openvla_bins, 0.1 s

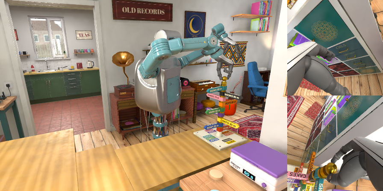R 469 -105 980, 4 97 26, 100 -3 -2, 15, tips 9 26 124, 19 68 125, 7 45 63. L 639 -294 1247, 3 96 26, -80 -13 58, 96, tips 15 12 123, 21 -106 124, 4 -106 125. Base. Camera 559, -3 -96 -26

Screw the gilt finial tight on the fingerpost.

128 123 127 128 128 128 58 129 124 128 128 132 128 128 128 130 128 128 128 128 128 128 255 128 128 128 128 128 128 128 128 128 128 128 128
